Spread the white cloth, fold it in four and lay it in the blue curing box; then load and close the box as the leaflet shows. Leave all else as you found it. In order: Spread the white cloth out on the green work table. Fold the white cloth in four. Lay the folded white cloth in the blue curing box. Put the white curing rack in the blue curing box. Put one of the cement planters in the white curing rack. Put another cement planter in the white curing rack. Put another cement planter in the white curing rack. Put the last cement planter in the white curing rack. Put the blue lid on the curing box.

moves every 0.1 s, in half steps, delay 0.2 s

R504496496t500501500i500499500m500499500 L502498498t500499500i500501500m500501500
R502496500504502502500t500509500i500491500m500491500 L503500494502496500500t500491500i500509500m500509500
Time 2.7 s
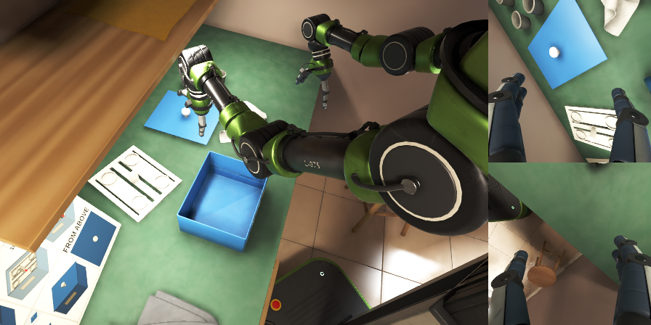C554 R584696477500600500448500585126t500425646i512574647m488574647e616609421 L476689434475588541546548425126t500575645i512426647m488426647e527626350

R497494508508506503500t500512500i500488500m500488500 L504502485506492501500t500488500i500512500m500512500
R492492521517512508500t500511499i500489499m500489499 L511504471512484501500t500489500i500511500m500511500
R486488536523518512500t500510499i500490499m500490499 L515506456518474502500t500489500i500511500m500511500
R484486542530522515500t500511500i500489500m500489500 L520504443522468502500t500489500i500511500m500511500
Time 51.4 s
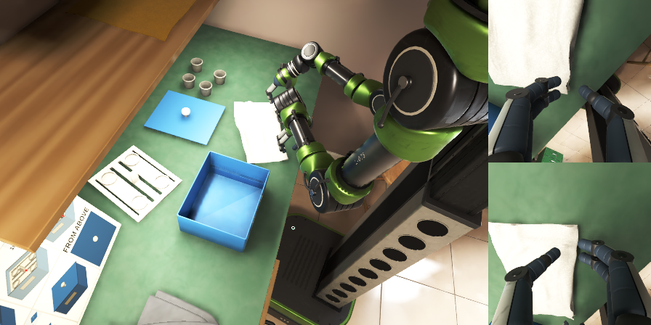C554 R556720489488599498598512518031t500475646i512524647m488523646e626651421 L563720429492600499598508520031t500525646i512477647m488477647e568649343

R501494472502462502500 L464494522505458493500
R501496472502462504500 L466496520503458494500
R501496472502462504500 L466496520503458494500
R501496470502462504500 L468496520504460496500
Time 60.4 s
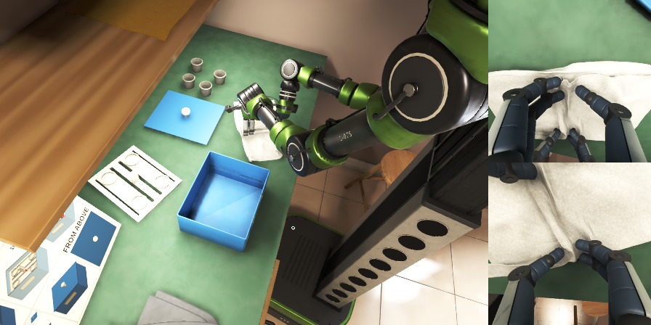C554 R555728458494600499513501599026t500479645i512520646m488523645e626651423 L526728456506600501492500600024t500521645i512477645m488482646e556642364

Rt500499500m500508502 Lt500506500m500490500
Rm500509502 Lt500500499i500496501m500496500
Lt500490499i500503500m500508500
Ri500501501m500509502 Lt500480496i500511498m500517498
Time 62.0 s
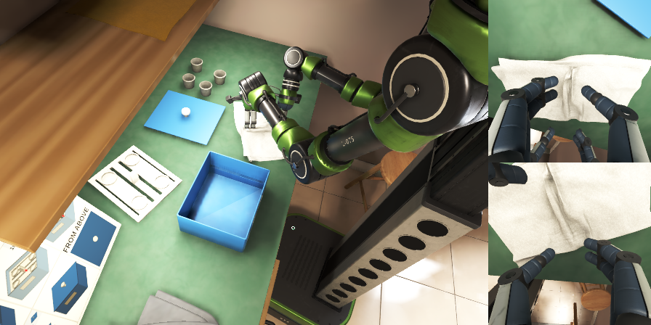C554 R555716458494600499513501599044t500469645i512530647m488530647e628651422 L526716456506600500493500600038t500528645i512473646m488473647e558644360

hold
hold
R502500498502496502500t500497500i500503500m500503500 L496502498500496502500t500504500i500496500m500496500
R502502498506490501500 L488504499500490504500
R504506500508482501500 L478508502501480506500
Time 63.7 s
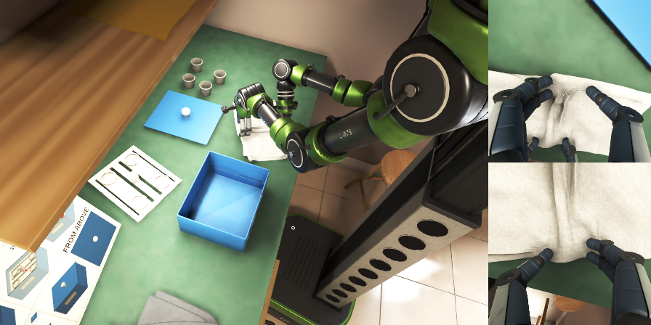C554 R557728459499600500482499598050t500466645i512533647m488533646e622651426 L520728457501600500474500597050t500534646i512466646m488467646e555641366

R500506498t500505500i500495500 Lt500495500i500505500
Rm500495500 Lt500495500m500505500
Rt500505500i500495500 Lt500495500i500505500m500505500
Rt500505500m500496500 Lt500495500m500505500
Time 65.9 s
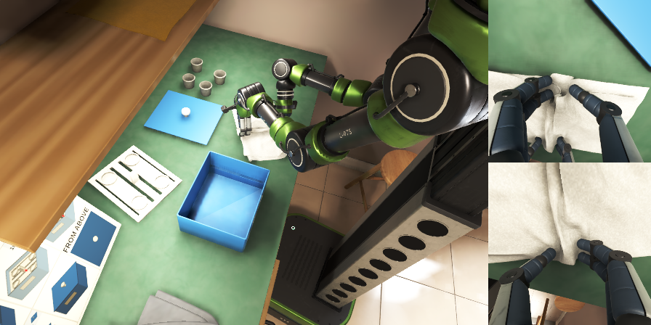C554 R556728459499600501482499598032t500470646i512519647m488519647e621651427 L520728457501600500474500597023t500507645i512466646m488467646e555641366

Rt500506498i500495498m500495498 Lt500487493i500513498m500512498
Rt500516495i500487495m500487495 Lt500480487i500521496m500520496
Rt500525491i500480492m500480492 Lt500481487i500522495m500521495
Rt500522491i500481492m500482493 Lt500487492i500518496m500515496
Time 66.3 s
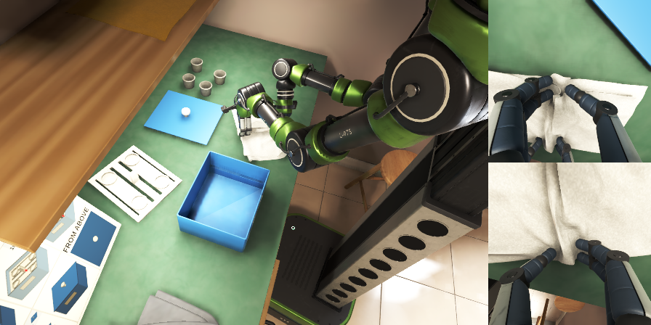C554 R556728459498600501482499598028t500472645i512517647m488518647e621651427 L520728457501600500474501597014t500500643i512467646m488469646e555641366

Rt500515493i500486494m500487495 Li500513497m500514496
Rt500513495i500488496m500488496 Lt500491495
R502492498502500502500 L502498498i500514496m500515496
R502482498504502502500t500514494i500488495m500488495 L502488498
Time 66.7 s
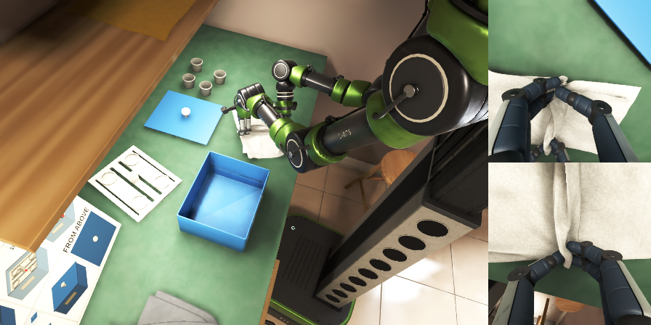C554 R556729459499600500482500598000t500488640i512504642m488504642e621651427 L520728457501600500474500597000t500488637i512479644m488478645e555641365

R502468498504504504500t500515493i500487494m500487494 L502472498t500491494m500516495
R502458498506504503500 L502458498i500514496
R504460498507504505500 L502458498i500514495
R504468496507504505500t500516493i500487493 L502466498500498500500
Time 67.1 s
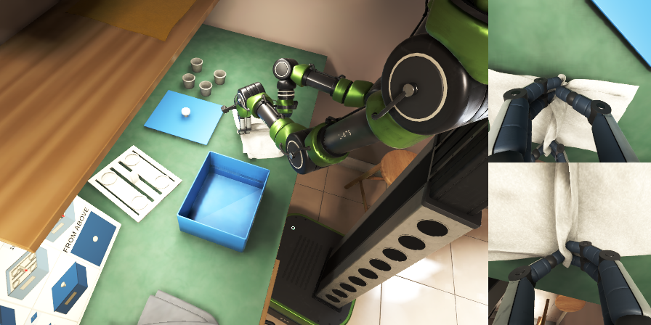C554 R556726459498600502483498599000t500488641i512503643m488503643e623651426 L520727457501600500475500597000t500488638i512479645m488479645e556642364

R502480498 L500480496i500514495
hold
Ri500486494m500487494 L500498498
hold
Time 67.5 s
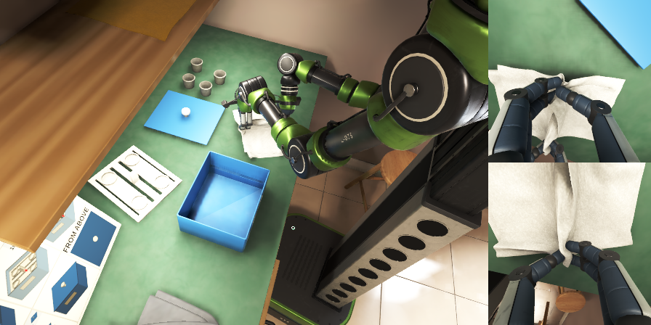C554 R557721459495600505485494599000t500488641i512503644m488503643e626651423 L520721457501600501474500597000t500488638i512480645m488480645e557643362

Ri500486493m500486494
Rt500517492i500485492m500486493
L502502498
Rm500486493 L500510498
L500522498
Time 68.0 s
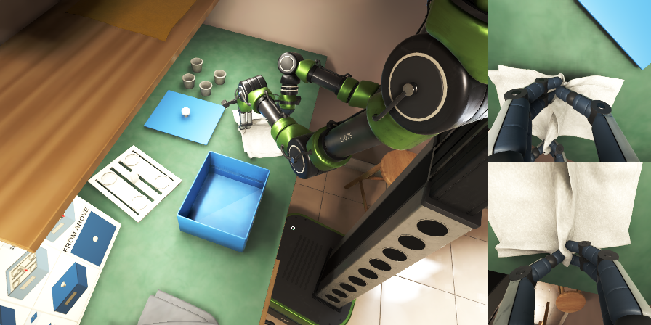C554 R557720459495600506485494599000t500488642i512502644m488503644e626651423 L520720457501600500474500596000t500488638i512480645m488480645e557643362

L500534498
L502534496t500495497i500512496m500514496
L502524496t500512504i500506499m500507499
Lt500526507i500499501m500500501
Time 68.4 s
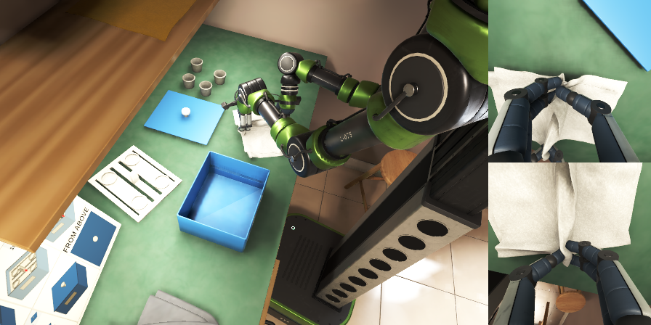C554 R557720459495600506485494599000t500488642i512502644m488503644e626651423 L520724457501600500474500596000t500488638i512480645m488480645e556642363

L501504494t500530507i500495502m500496501
L501500494t500527504i500494502m500494501
L503500492t500515502
Lt500509500
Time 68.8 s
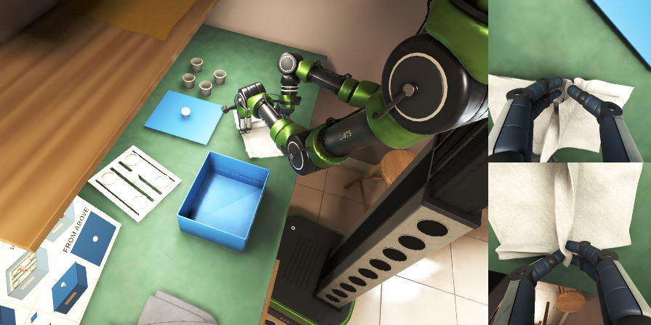C554 R557720459495600506485494599000t500488642i512502644m488503644e626651423 L520727456501600500474500596012t500510644i512480646m488481646e556642364

Rt500517492 L503498494t500503500
L503498494500504502500t500499500
L505500493500508502500
Rm500485493 L510502495500514502500t500497499i500503499m500502499
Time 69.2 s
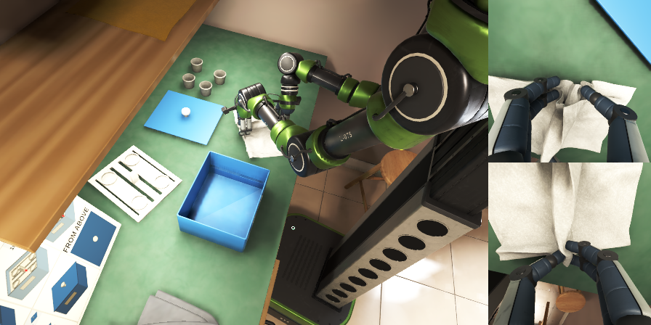C554 R557720459495600506485494599000t500489642i512502644m488503644e626651423 L520727456501600500474500596031t500526645i512477647m488477646e556642363

L514502496500520500500t500494498i500506498m500505499
L514504498500520500500t500496499i500505499
Rm500485492 L508508499t500499500i500502500m500502500
hold
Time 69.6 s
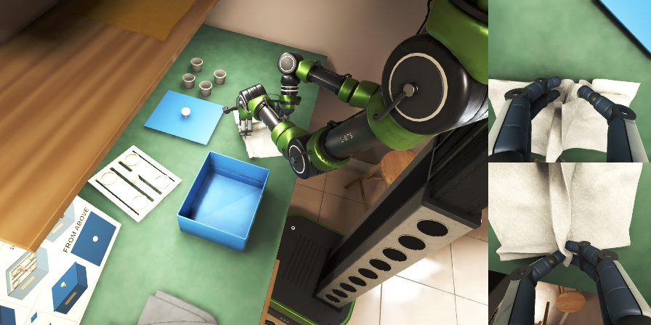C554 R557720459495600506485494599000t500489642i512502644m488502644e626651423 L522727455500600500481500598026t500522645i512480646m488479646e557643362

L502504498
Lm500500501
Lt500502501
Lt500495498i500504499m500505499
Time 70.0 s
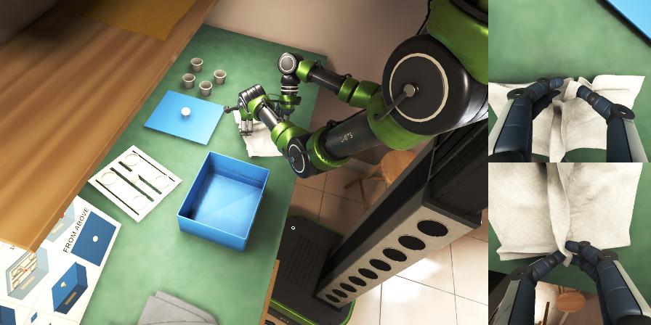C554 R557720459495600506485494599000t500489642i512502644m488502644e626651423 L523728455500600500487500599022t500521644i512482646m488481645e557643363

Lt500486495i500511497m500511497
Lt500478490i500518494m500518494
Lt500481491i500516494m500517494
Lt500487494i500512495m500513495
Lt500488495i500512495m500511496
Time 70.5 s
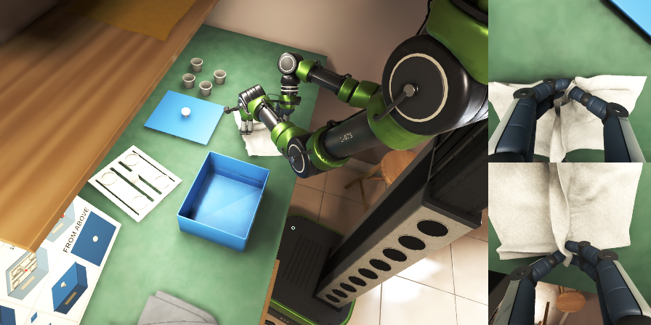C554 R557720459495600506485494599000t500488642i512502644m488502644e626651423 L523729455500600500486500599000t500507639i512492643m488492642e557643363

L502494498
L500486498502500498500t500488495i500513495m500511496
L500474498502502496500t500487494i500514494m500511495
L500460498503502494500m500512495
L500456498503502494500t500486493i500515494
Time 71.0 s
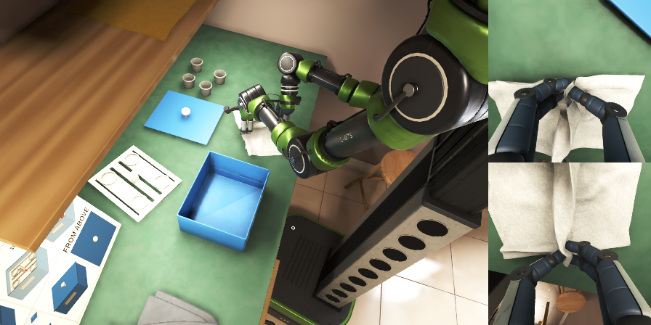C554 R557720459495600506485494599000t500488642i512502644m488502644e626651423 L523728455500600500486500599000t500506640i512492644m488493643e557643362

L500462496
L500476496502502496500
L502488498i500515493m500512494
Lt500485493
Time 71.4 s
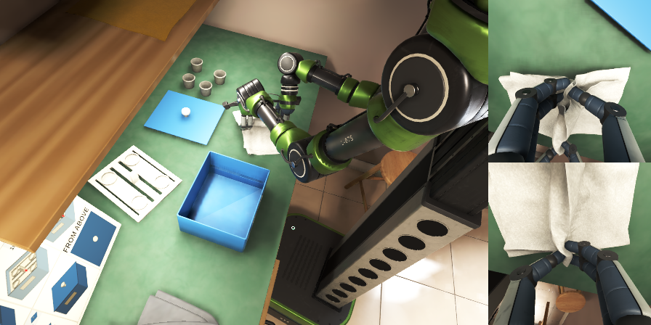C554 R557720459495600506485494599000t500489642i512502644m488502644e626651423 L523721455504600502488498599000t500506640i512492644m488494643e557644360

hold
Li500516493m500513494
Lt500485492
R502494498500504500500 L502494500
R504484500498510502500 L503484506500504500500i500517492
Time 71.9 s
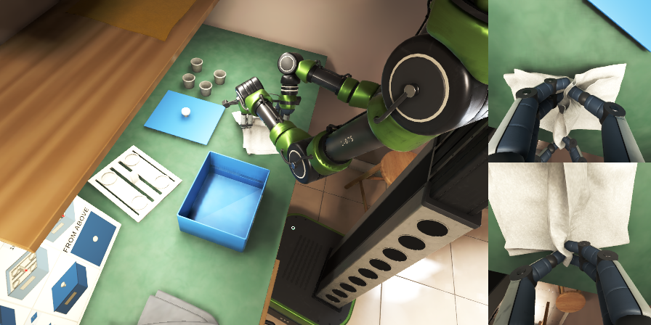C554 R557720459495600506485494599000t500489642i512502644m488502644e626651423 L523720455505600502488498599000t500506641i512492645m488494644e557644360

R504470504496520504500 L506470515500510498500
R507456507495532507500 L507456525500516496500
R509444511495540509500 L510444535499520494500t500484492
R512438515495544509500 L511436543497524494500
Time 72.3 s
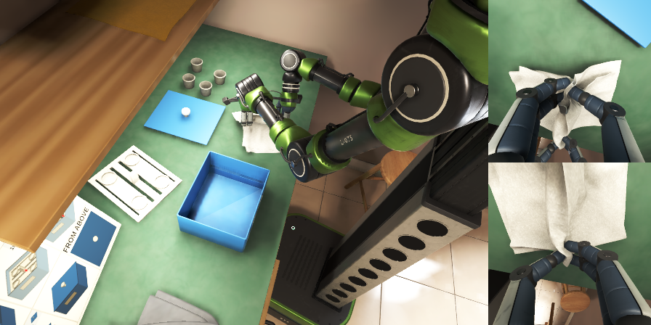C554 R557717460494600505493495600000t500489642i512502644m488502644e627651422 L523717457506600502492499600000t500506641i512492645m488494644e557643361

R512434521495544509500 L516432553497526494500
R513430527497544506500 L519428562500530496500m500514493
R516428534498542504500 L522426572500534498500
R519426540498542502500 L525426580500536498500
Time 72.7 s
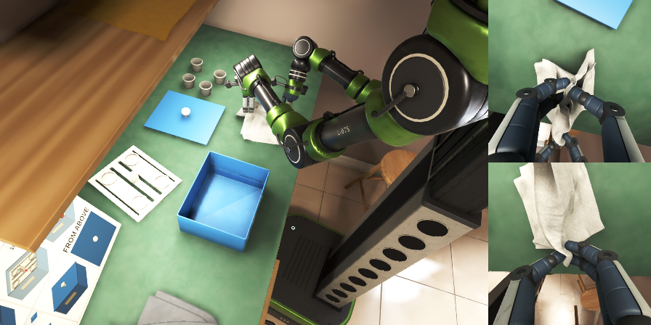C554 R559706463490599503520499598000t500489642i512502644m488502644e630650419 L525706465509600500506500600000t500506641i512492645m488494644e554640368

R515440530500536502500 L522438568500532498500
R510462515500528502500 L515462545500526498500
R499496490500516500500 L505494508500516500500
R490524465 L493524475
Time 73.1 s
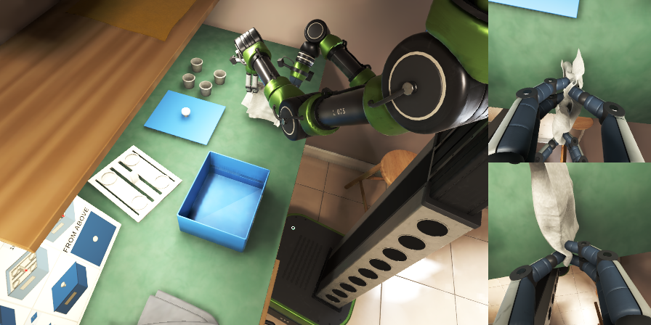C554 R561695469489599505543500590000t500489642i512502644m488502644e630650417 L529695478510599497526500597000t500506641i512492645m488494644e551631381

R484548443 L484546445502504500500
R478560428 L478560430
R477568420 L475568420
R475568420 L475570418
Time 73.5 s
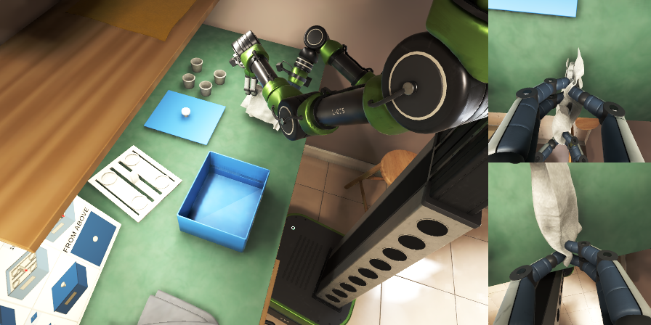C554 R559699464490599505547500588000t500489642i512502644m488502644e633650415 L528699474510599497532500595000t500506641i512492645m488494644e550631381

R475570420498498500500 L473572418
R475570418 L475570418
R475570418 L475570418
R475570418498500500500 L475570418
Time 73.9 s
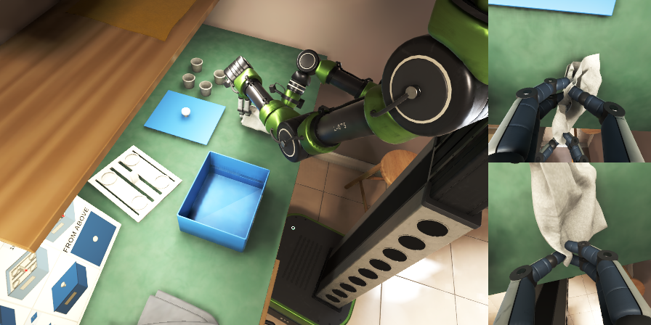C554 R555712450490599505546500589000t500489642i512502644m488502644e639649414 L523712460510599497532499595000t500506641i512492645m488494644e550638371

R478560428 L478560428
R484546443 L484546443
R492528465 L490528463
R496514482 L496514482498500502500
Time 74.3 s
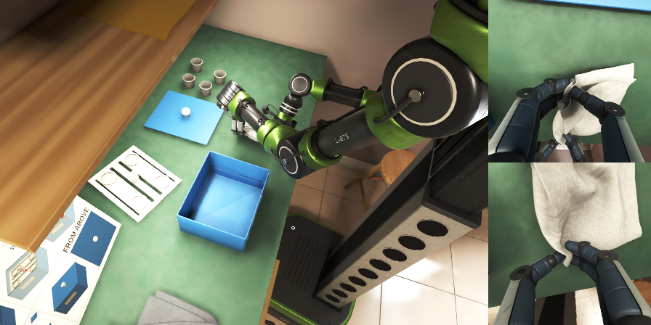C554 R550724436491599504546500589000t500489642i512502644m488502644e642649417 L519723447510599497532499595000t500506641i512492645m488494644e551642362

hold
hold
R502498498498498500500 L502498498500500500500
hold
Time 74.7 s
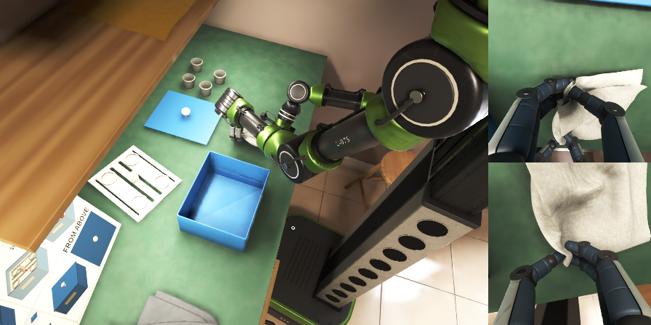C554 R549726433490599504546501589000t500489642i512502644m488502644e642649419 L518726444509600497532500595000t500506641i512492645m488494644e551643360

hold
hold
R500480500 L500480498
R500458498 L500458498
R499426494 L500426496
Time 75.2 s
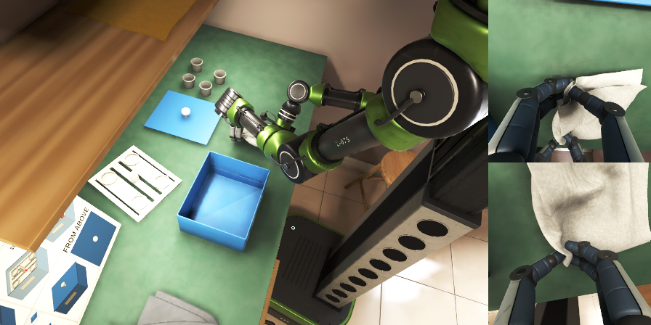C554 R549726433490599503546502589000t500489642i512502644m488502644e641649419 L518726444509600497532500595000t500506641i512492645m488494644e551643360

R499402488 L497402490
R493388477 L491388477502498500500
R486386463 L486386461
R480388450 L480388448
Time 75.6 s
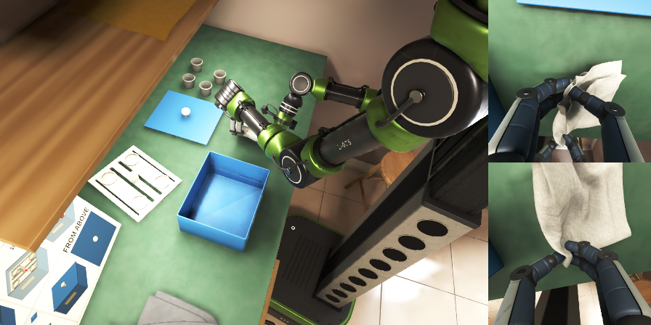C554 R549715433490599503546502589000t500489642i512502644m488502644e643648418 L517715443509600497532500595000t500506641i512492645m488494644e553644357

R475390440 L475390440
R475392436 L473392437
R473394437 L475394436500500500500
R475394436 L475394436
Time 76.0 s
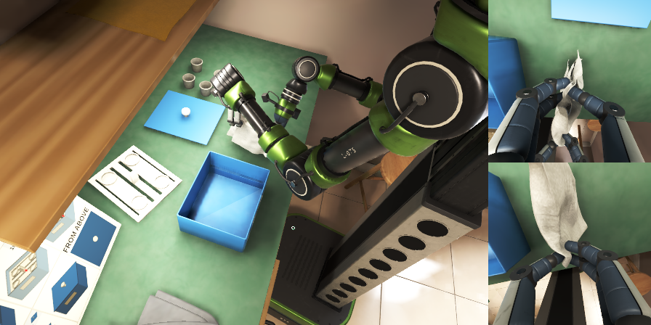C554 R546696425490599503546501589000t500489642i512502644m488502644e643648421 L514696435509600498531499595000t500506641i512492645m488494644e555646350

R475396434 L475396434
R474406428 L472404429500500502500
R471418423498500500500 L471418423
R468436413 L468436413
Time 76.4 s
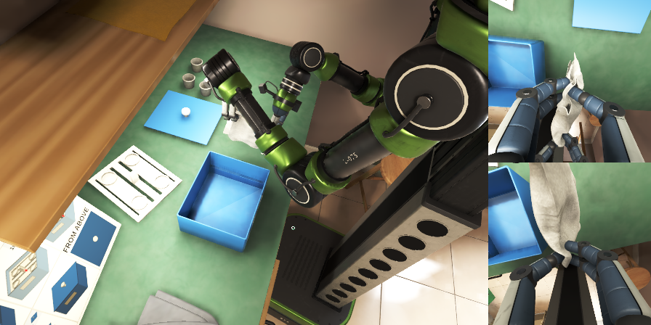C554 R541677414490599503546501589000t500489642i512502644m488502644e636650425 L509677424509600499531498595000t500506641i512492645m488494644e554647347

R467452403 L467452403500498500500
R466470393 L464470393
R466484391 L466484391500498500500
R472492407 L472494407
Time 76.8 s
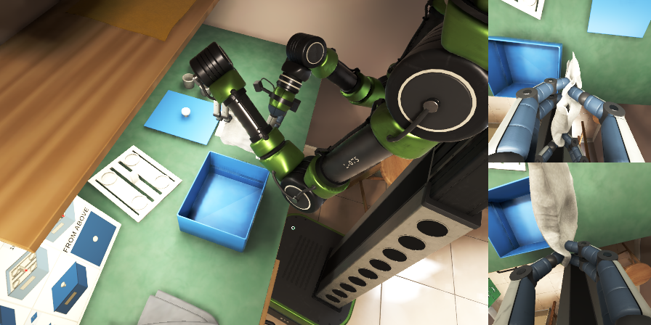C554 R535665399490599503545502589000t500489642i512502644m488502644e623651425 L503665410508600500530498595000t500506641i512492645m488494644e553647343

R480496430 L480498432500500502500
R490498461 L490500461
hold
L502498498
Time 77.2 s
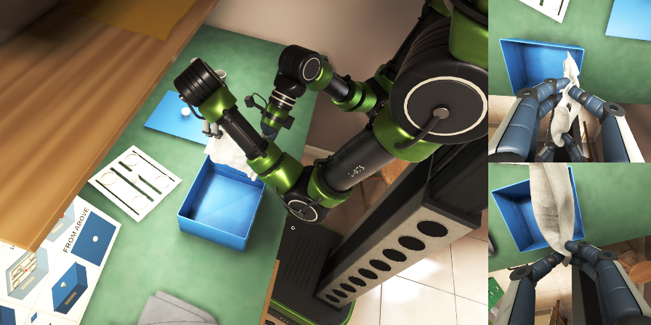C554 R529663382491600503546501589000t500489642i512502644m488502644e614650422 L498663393508600501529497596000t500506641i512492645m488494644e554648338

hold
R502500502498500500500
hold
hold
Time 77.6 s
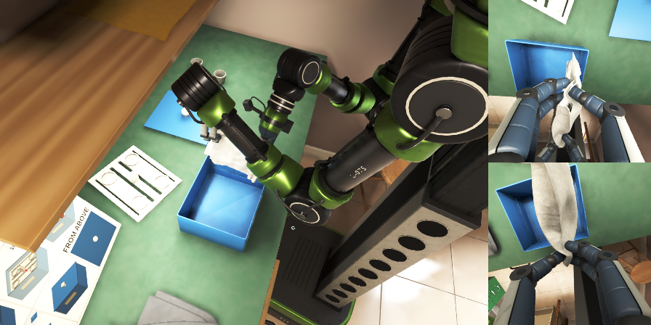C554 R529663380490600503545502589000t500489642i512502644m488502644e613650421 L497663391507600500530498595000t500506641i512492645m488494644e554649337

hold
hold
L504500502
R504500502 L504500504
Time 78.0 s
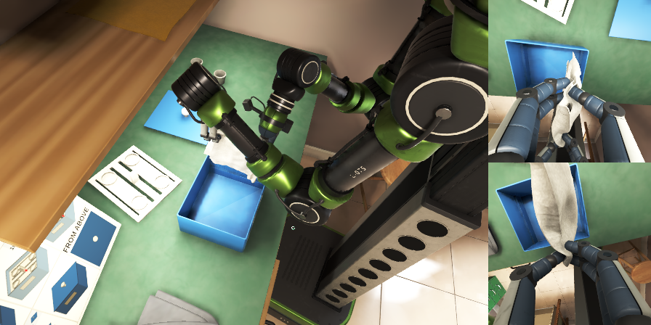C554 R529663380490600502545503589000t500489642i512502644m488502644e613650421 L497663391507600500530498595000t500506641i512492645m488494644e554649337

hold
hold
hold
R502518500 L502518500
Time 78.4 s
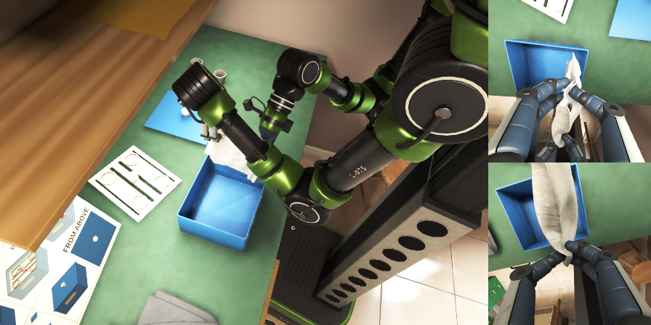C554 R529663381490600502545503589000t500489642i512502644m488502644e613650421 L497663391507600500530498595000t500506641i512492645m488494644e554649337

R502542500 L502542500
R502578502502498498500 L504578500498500498500
R502606500 L504606500498502498500
R499624494500498496500 L501624494496502500500
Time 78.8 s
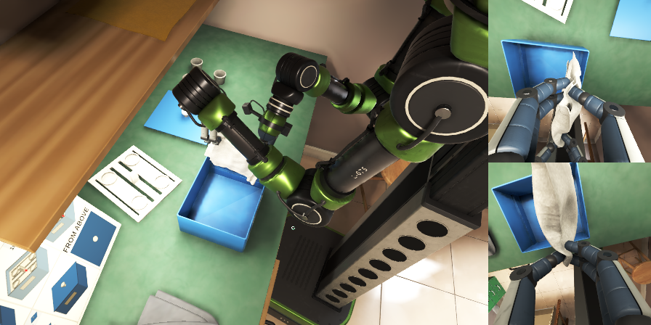C554 R529667381491600502545503589000t500489642i512502644m488502644e614650422 L497667391507600500530498595000t500506641i512492645m488494644e555649337

R496628484496498498500 L496628484494502501500
R490622467494498499500 L490622465492502503500
R484612449490498499500 L486612449490500505500
R481600434488496499500 L483600433491500507500
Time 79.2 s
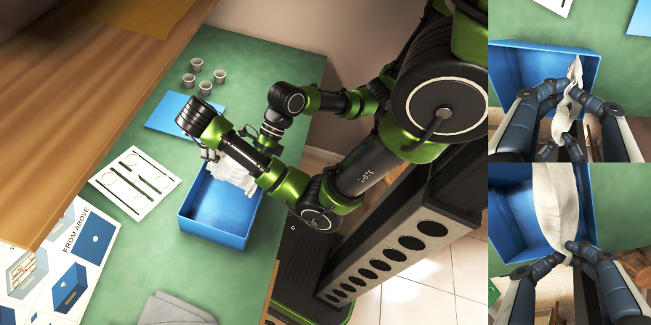C554 R528689379493600501544502590000t500489642i512502644m488502644e619651424 L497689390508600497531500595000t500506641i512492645m488494644e560650334

R478590428488496501500 L478590428491500507500
R478582428488496501500 L478582428491500507500
R478574432488498499500 L480574432490498505500
R481568438488498499500 L483568437492498505500
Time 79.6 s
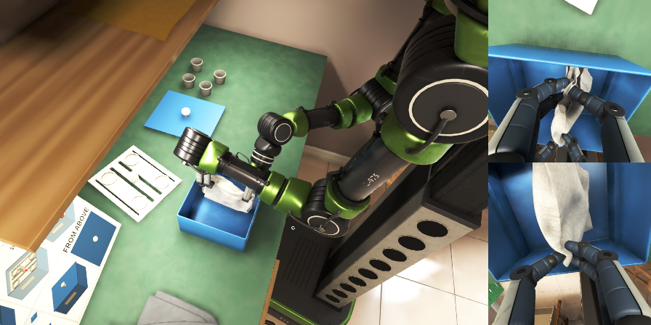C554 R524707368494600495542507590000t500489642i512502644m488502644e615650422 L493707378505599491531507595000t500506641i512492645m488494644e563650331

R482562442490498499500i500486493 L484562441492500505500
R484554449492498501500t500512495i500493496m500492495 L486554449492500505500t500491495i500511495m500508496
R487542459492498501500t500501500i500506500m500505500 L487542459494500505500t500503501i500499499m500497500
R493526475t500493503i500515502m500514502 L493526475496500504500t500512504i500491501m500489502
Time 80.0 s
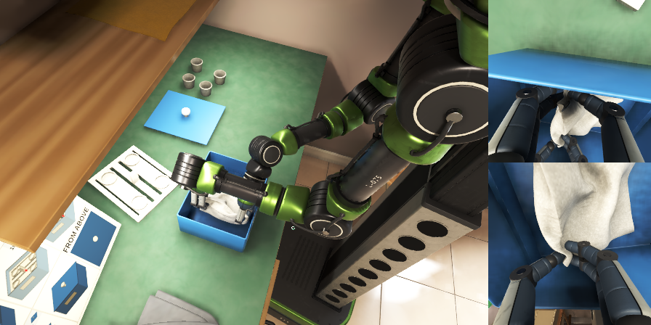C554 R521719357495599489541512590000t500489642i512501644m488502644e608649417 L489719367503599487530512595000t500506641i512492645m488494644e564650330

Rt500491504i500516503m500515503 Lt500514504i500490501m500488502
R502496498i500513502m500512502 L502496498t500511503i500491502m500491502
R504482504500500500500t500495501m500507501 L504484504502500500500t500506501i500494501m500494501
R505450510506500499500t500494500i500506500m500507500 L505450510506500497500t500506500i500494500m500494500
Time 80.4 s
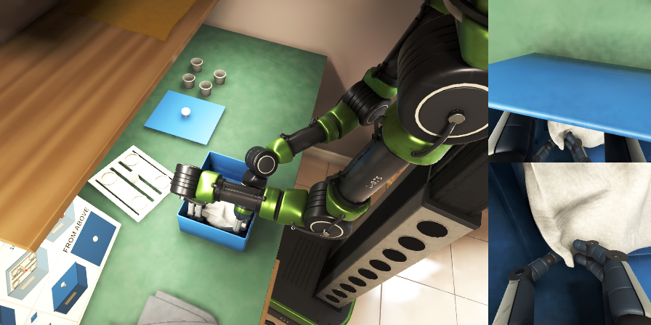C554 R519724352495599486541515590016t500482645i512515646m488515646e603648414 L488724363501599485529514594016t500517645i512484646m488484646e563650330

R508418517510500499500t500496500 L508418517510500495500t500504500
R511390527516502496500m500503500 L511390527515500494500i500497500m500497500
R516384536518502496500t500499500 L514382535517500492500
R514400535516502496500 L514398533517500492500
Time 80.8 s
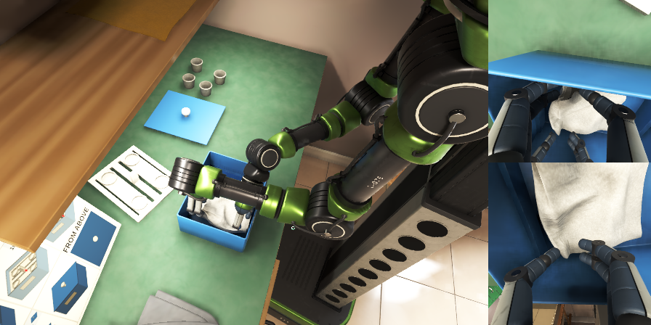C554 R520714354495599490540511591029t500477646i512522646m488523647e605648415 L488714365503599489530510595028t500524645i512478646m488478646e564650330

R511426529512502497500 L511424527513500494500
R508458517508500497500 L508458515
L505482508504500498500
hold
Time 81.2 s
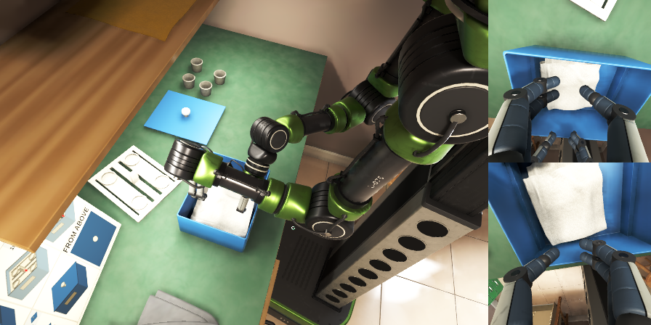C554 R522698360497600498542503591030t500476646i512523646m488523647e607649417 L490698370506600498530500595029t500524645i512477646m488477646e564650330

R502498500
hold
R502498504t500496500i500504500m500504500 L502496500
R504494520500502502500t500488500i500513500m500513500 L502484502
R508490539t500480500i500520500m500520500 L500470502t500505500i500495500m500495500
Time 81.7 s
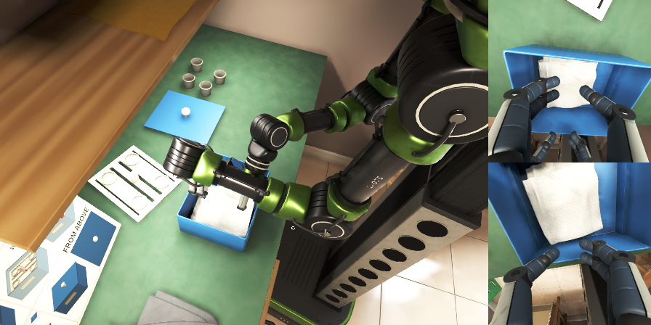C554 R522697360498600499541502591030t500476646i512523646m488523647e607649416 L490697371507600499530499595029t500524645i512477646m488477646e564650330

R512484573502502504500 L494456505500496502500t500506500i500494500m500494500
R515480601505504508500i500510500 L487452506500490502500
R519476619505504508500 L469468511500480504500
R520474627505504508500 L454492517501470506500t500501500
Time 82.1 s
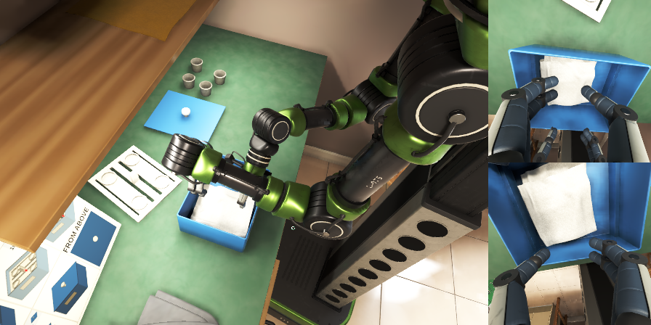C554 R522695366497600500542502591064t500459646i512540647m488540647e610650419 L490693371507600499529499596036t500527645i512474647m488474646e563650330

R520474627507504507500 L440512523503462506500
R520474627507506507500 L434520523503460508500
R520474625507506507500 L432524524503458508500
R518474625507506509500 L432524524503458508500
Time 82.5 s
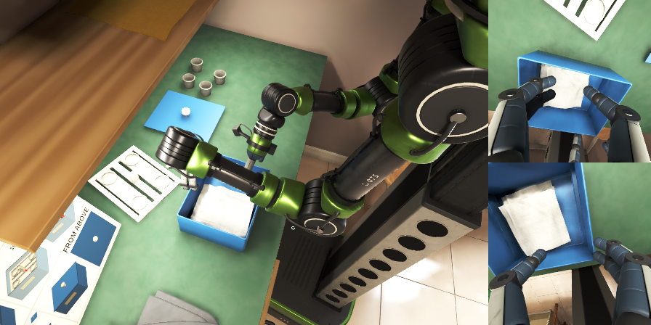C554 R525691388492600502544502590071t500455646i512544647m488543647e620651424 L482690374504600501514499599041t500530645i512471647m488471646e559650331

R518474625505504510500 L434524523505458508500
R518476627505504508500 L432524524505458510500
R520474627505504508500 L432526524507458509500
R520474627507506507500 L432526524507458507500
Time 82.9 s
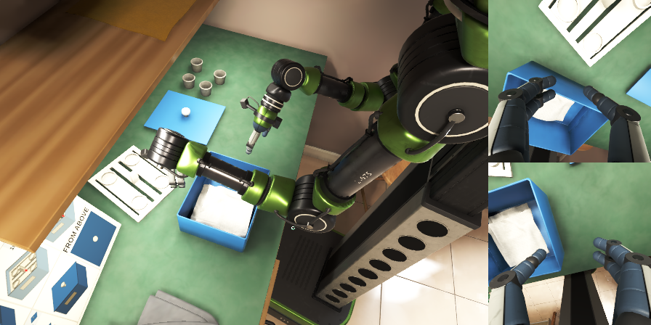C554 R528687410487599506547501588071t500455646i512544647m488543647e628651425 L470695378500600503488497599041t500530645i512471647m488471646e554649333

R518474625507506507500 L432526522507460507500
R518476625507504507500 L432524522507460507500
R518474625507504507500 L432524524507460507500
R518474627507504507500 L432524524507458505500
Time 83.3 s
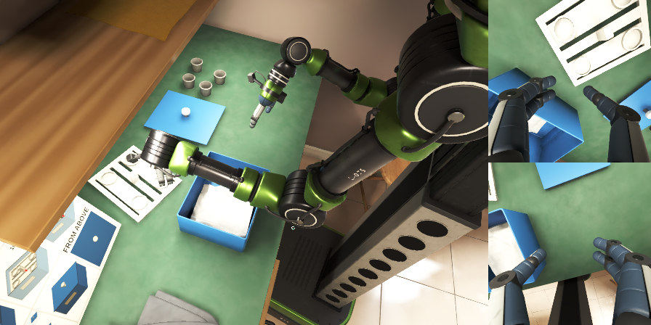C554 R531682433482598509550501587071t500455646i512544647m488543647e631650423 L457699382495600506464492593041t500530645i512471647m488471646e549648335

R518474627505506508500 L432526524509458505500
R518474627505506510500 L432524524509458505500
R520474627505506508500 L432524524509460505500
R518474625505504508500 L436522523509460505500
